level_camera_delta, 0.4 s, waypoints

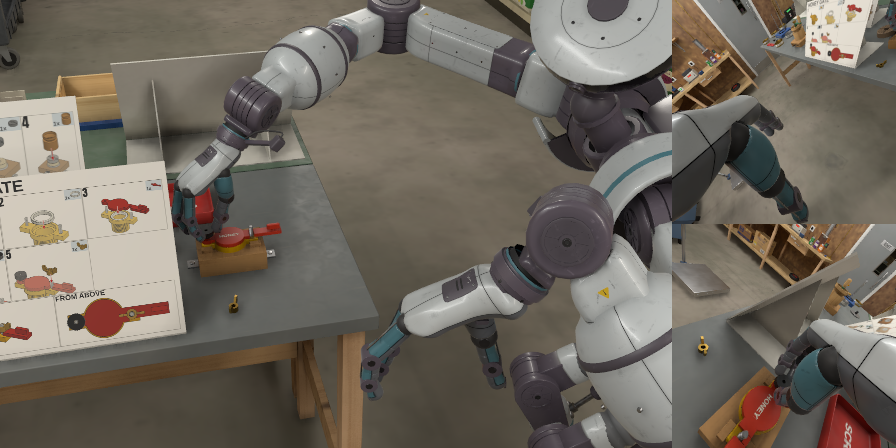R -244 840 1262, -2 100 -3, -85 -4 -52, 18, tips 20 38 153, 34 76 154, 9 76 154. L 120 660 676, 0 100 0, 100 0 1, 119, tips 21 14 152, 30 -130 154, 6 -130 154. Base. Camera 925, 0 55 83, 100 0 0

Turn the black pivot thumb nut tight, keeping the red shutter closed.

R498502499500577499485t502509498i499496499m500498499 L500500499 B500500500
